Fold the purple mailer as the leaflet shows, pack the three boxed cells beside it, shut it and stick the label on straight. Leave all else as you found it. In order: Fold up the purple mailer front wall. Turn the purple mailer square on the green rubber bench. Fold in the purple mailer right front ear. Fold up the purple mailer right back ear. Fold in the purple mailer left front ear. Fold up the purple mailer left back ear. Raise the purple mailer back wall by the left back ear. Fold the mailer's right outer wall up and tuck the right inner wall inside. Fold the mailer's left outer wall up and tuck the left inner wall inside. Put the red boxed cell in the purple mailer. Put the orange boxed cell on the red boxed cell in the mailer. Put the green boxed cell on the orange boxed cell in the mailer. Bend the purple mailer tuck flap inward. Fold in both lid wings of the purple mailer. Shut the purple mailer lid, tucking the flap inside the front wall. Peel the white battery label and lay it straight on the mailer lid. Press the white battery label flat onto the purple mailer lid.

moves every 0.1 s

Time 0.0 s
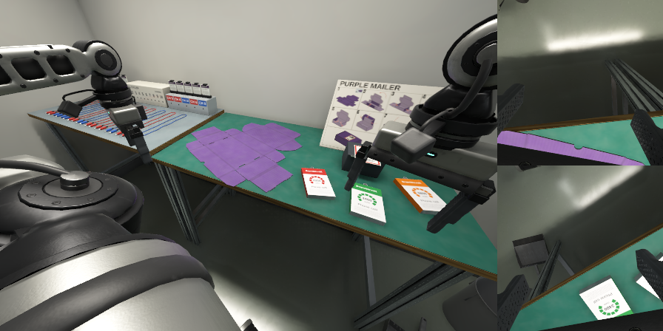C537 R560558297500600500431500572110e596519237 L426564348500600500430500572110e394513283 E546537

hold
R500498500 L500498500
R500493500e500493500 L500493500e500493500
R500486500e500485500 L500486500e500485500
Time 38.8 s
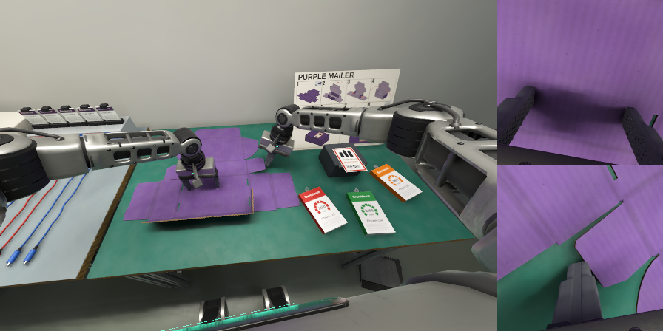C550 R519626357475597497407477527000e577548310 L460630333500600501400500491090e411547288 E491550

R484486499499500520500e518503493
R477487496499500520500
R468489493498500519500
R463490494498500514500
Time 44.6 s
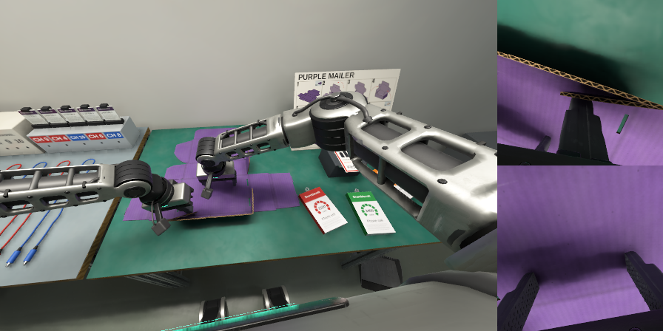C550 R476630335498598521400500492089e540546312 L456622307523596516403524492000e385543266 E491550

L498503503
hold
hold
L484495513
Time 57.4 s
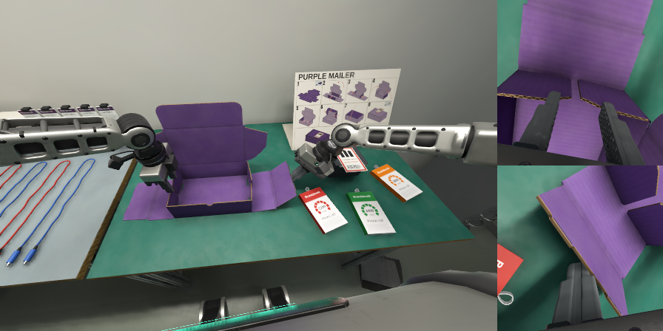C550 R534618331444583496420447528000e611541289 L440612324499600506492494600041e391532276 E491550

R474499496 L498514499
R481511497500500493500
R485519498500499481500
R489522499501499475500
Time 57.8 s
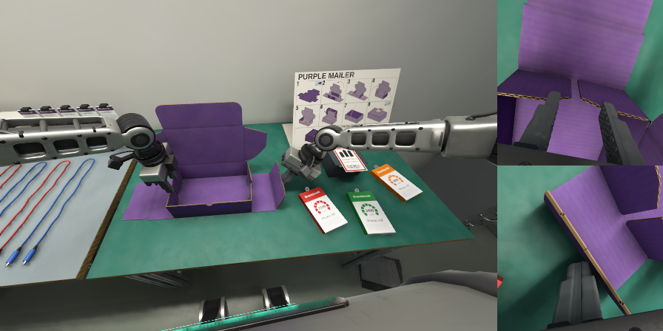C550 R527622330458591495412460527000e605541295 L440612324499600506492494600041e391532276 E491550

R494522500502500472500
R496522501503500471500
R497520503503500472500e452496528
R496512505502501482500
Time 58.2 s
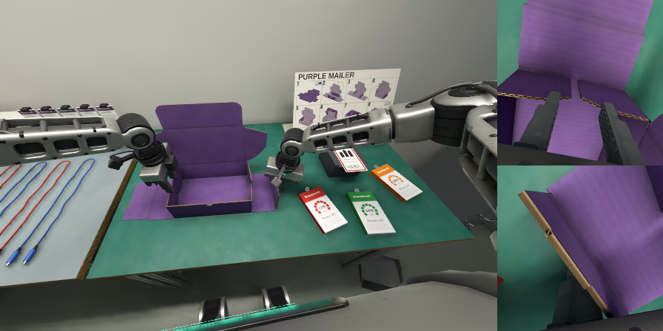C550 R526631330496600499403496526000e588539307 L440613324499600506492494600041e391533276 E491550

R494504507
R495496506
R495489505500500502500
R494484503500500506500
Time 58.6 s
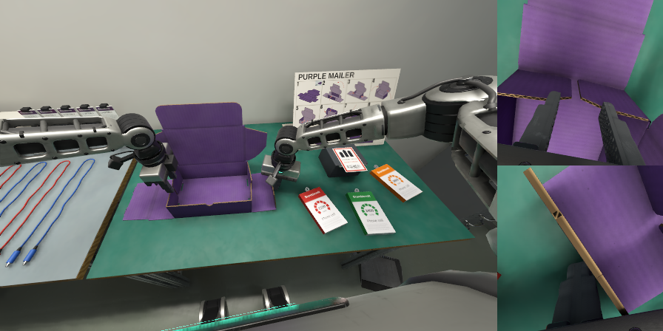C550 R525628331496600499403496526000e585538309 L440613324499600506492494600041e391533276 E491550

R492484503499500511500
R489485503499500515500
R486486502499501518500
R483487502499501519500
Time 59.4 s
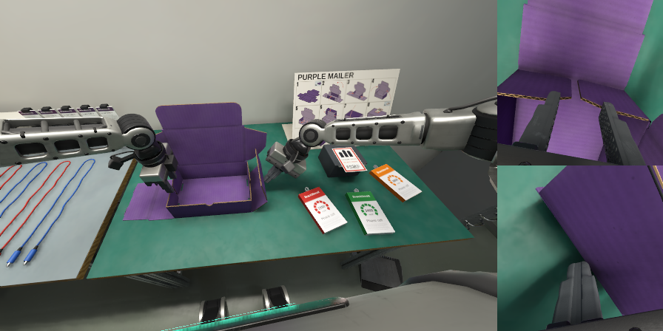C550 R514616331448585495417451527000e599541300 L440613325499600506492494599041e391533276 E491550

R479505501499501517500e502520494
R486509502499501510500e499516497
Re499506499
R498500502
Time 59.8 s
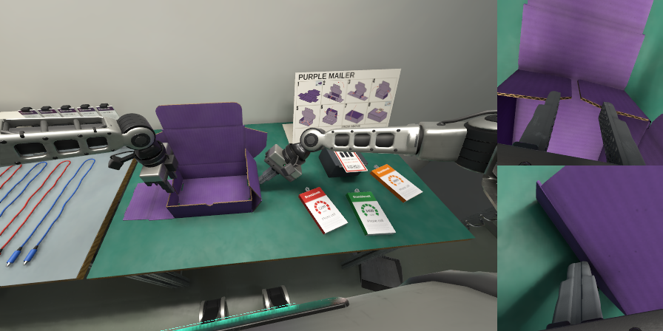C550 R510618330438578494424441528000e600546298 L440613324499600506492494600041e391533276 E491550

hold
R500501502501500501519
R508500502504496505500
R516499501508491509538
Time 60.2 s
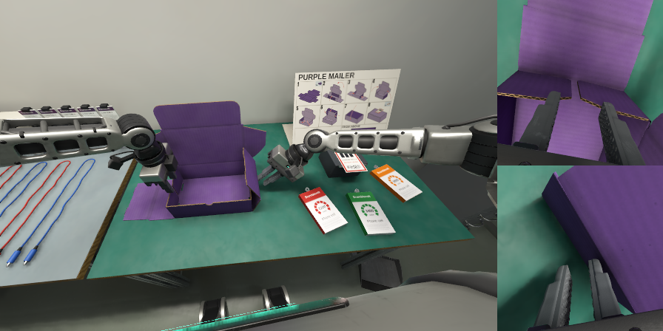C550 R513618330434575495426437522033e602547296 L440613324499600506492494600041e391533276 E491550

R520498502510490510500
R519498501510489510518
R519498500510489510500
R517498500509490510503
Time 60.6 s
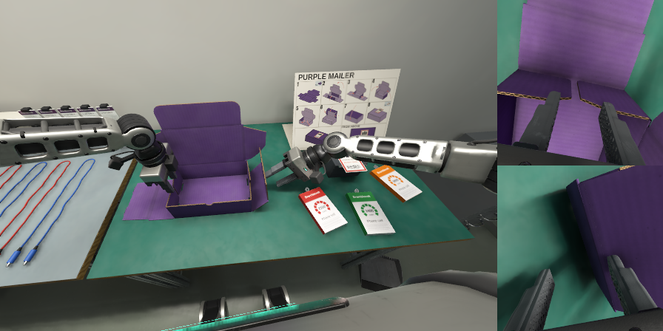C550 R521616330424565495435424500059e609551288 L440613324499600506492494600041e391533276 E491550

R501498500505493507500
R484498499
R475498499
R475498499e491498511
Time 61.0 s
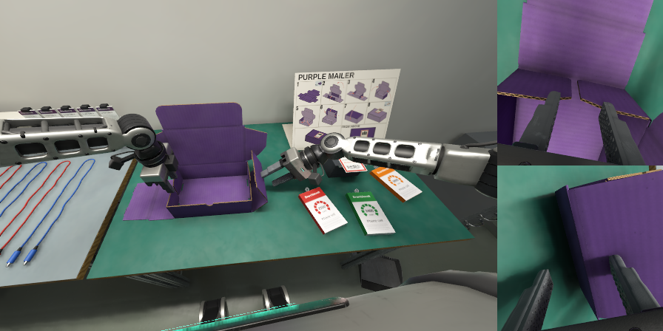C550 R515615329422562493438421495059e608553288 L440613324499600506492494600041e391533276 E491550

R476497499
R476496499500500499505
R477496499
R478498499500500500503
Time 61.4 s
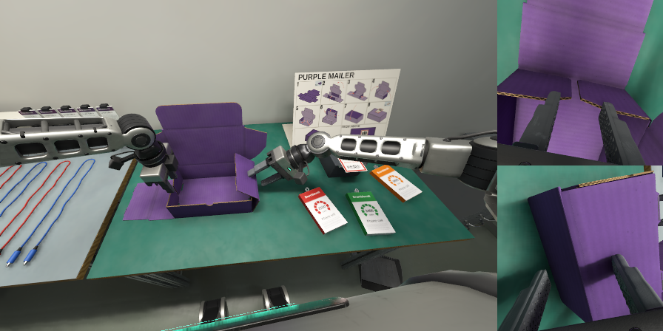C550 R507613329422562493438422495064e603552293 L440613324499600506492494600041e391533276 E491550

R479499500500500499500
R480500500500500498506
R484501499500500491500
R489502500501500484505
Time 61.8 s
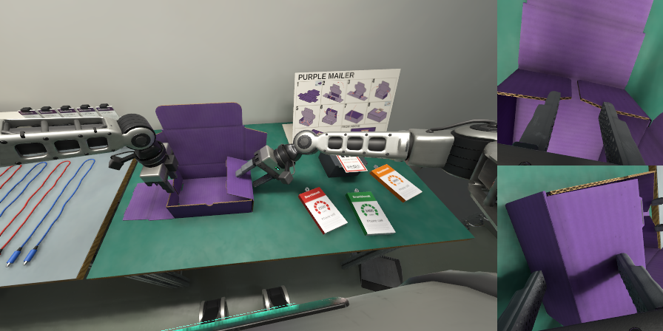C550 R498612328428569494431428494078e598551298 L440613324499600506492494600041e391533276 E491550

R491503501502500481500e477471524
R493504501502500481500e473471523
R494506502503501481500e473476519
R495508503504502481500
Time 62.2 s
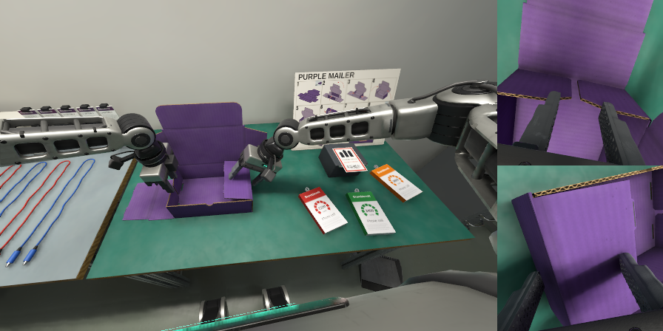C550 R495614328450587498414450492078e587539307 L440613324499600506492494600041e391533276 E491550

R497510504506503481500
R498511505508503482492
R499512506509503484500
R501513507511504485489
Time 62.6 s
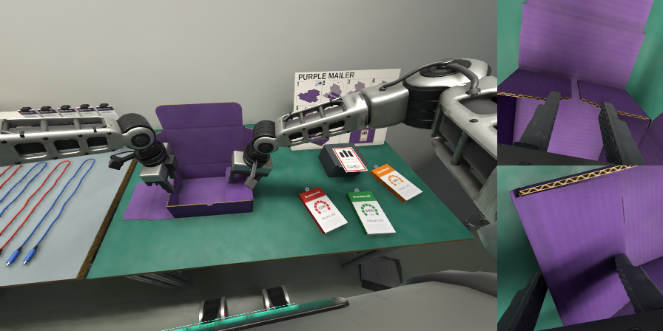C550 R495618330474596511404475491061e575534313 L440613324499600506492494600041e391533276 E491550

R503513508513503486500
R503514509514502488487
R505515510515502489500
R504514510515502490490
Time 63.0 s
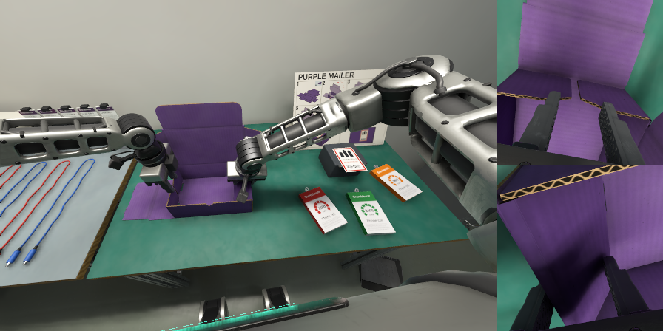C550 R497623333492594533400495492039e564534315 L440613325499600506492494600041e391533276 E491550

R508510508512501493479
R508505506507500496490
R507503505503500494492e492496501
R510503504501501490484
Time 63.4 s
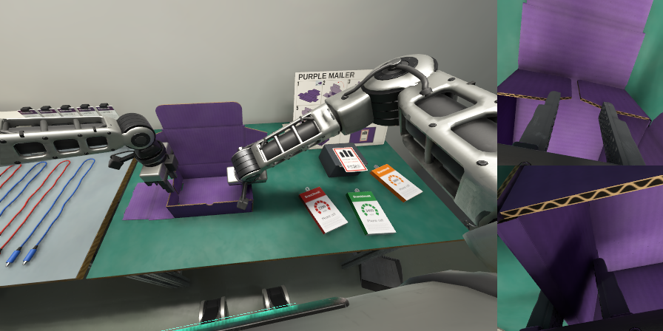C550 R499623334498591542400502491028e560534315 L441612325500600506492494600041e391532276 E491550

R510503504500501492500
R510504504500501495490
R507504503500501495491
hold
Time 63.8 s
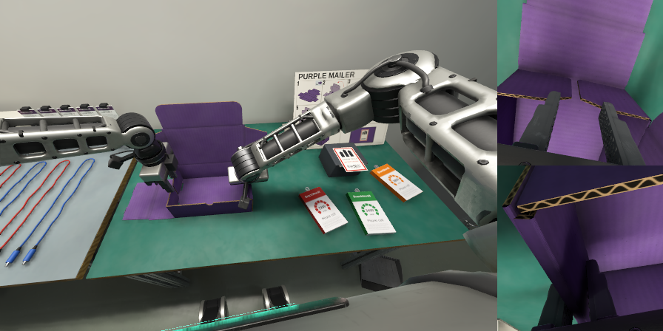C550 R501623335502590543401506491014e559532315 L440612325499600506492494600041e391532276 E491550

hold
R503504502499500497497
hold
R503503502499501498497
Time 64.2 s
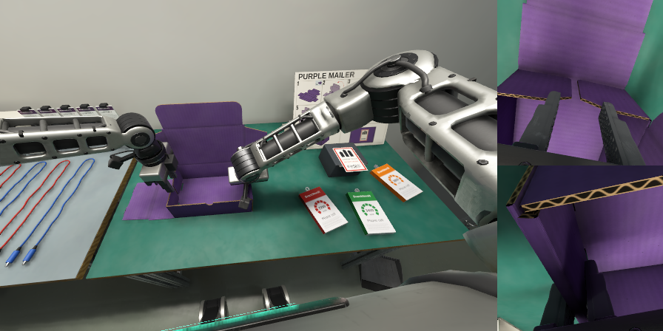C550 R501623335502590543401507491012e559532316 L440612325499600506492494600041e391532276 E491550

R503501502499501498497
R503499502
hold
R504502502
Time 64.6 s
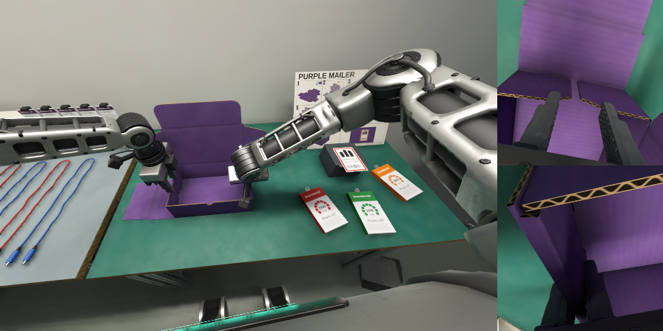C550 R501622335502590543401506491011e560532315 L440612324499600506492494600041e391532276 E491550

R504508502
R504513502
R504515502
R504520501
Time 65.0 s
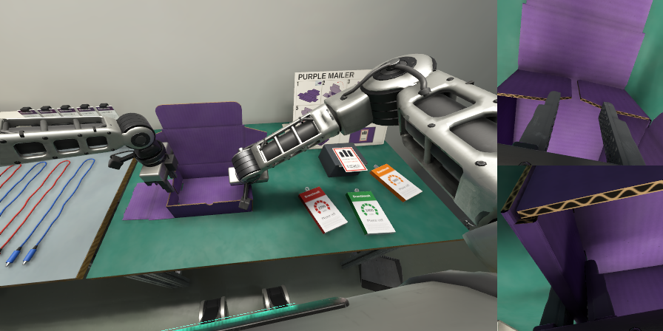C550 R501624335501590544401506491012e560534316 L440612325499600506492494600041e391533276 E491550

R504523501
R504523500
R504518500
R504515500
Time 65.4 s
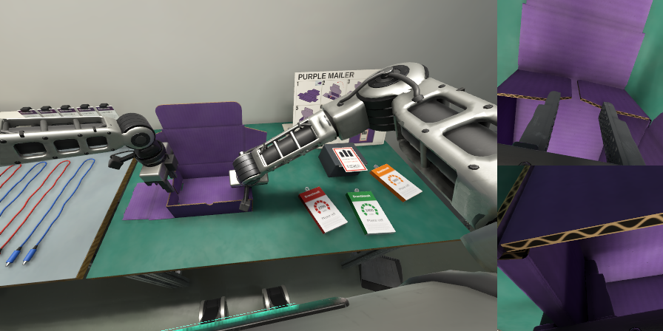C550 R501627335501590543401505491012e559536316 L440612325499600506492494600041e391533276 E491550

hold
hold
R503514500499501498500 L495502499496499500507
R502514500499501500500 L491492499494497500497
R501513500499501502500 L485490498495489499500
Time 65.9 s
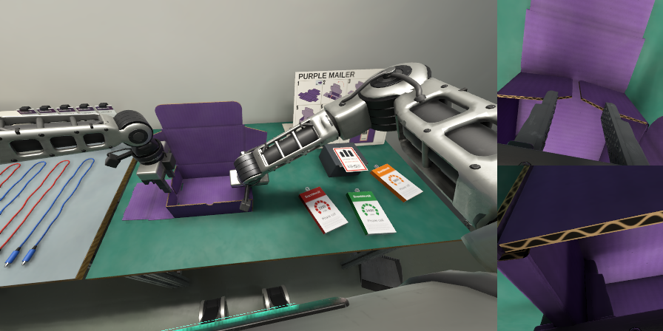C550 R501627335499591542400503492011e561536315 L439611324499600502491498600038e391532275 E491550

R501513500499500503500 L478492499498479499483
Re500506499 L470499498499471500500
L467503498499467500488
L466507498500465500500
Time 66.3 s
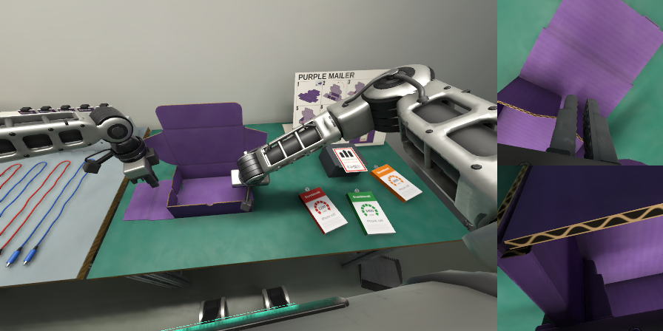C550 R501628335497591541400500492010e562537315 L427610323500600500453500588008e386532269 E491550

L467509498500464500492
L469510498500465500500e492501488
L471512499500465501500
L473513500500465501500
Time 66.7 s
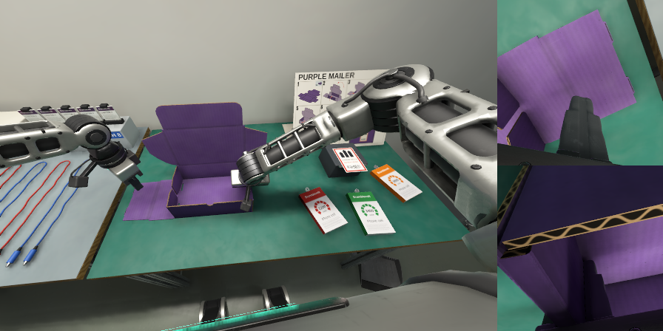C550 R501628335497591541400500492010e562537315 L413613322499600500414499552000e381533263 E491550

L473515500500465500500
L474515501500465500500
L475516500500464501500
L476516501500465501500e499505497
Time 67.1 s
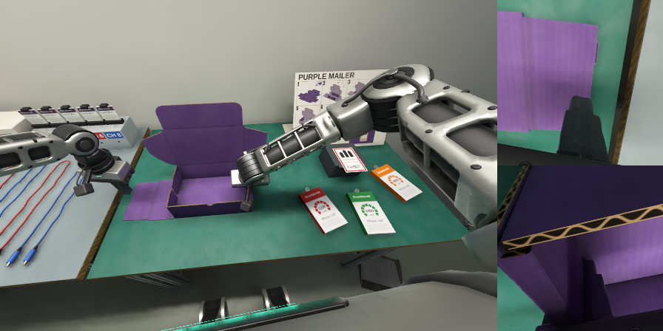C550 R501628335497591541400501492010e562537315 L402620321499600500400499501000e380536260 E491550

L477516501500467501500e500504499
L483517501500473500500e501505501
L490519500500481500500
L497519501500490500500
